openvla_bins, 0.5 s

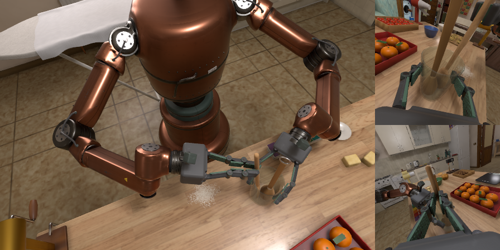R 165 116 611, 99 10 3, -6 83 -55, 11. L 239 198 717, -55 83 2, -75 -51 43, 84. Camera 1571, -11 -55 -83

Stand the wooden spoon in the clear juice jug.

128 128 128 128 128 128 70 128 128 128 128 128 128 144
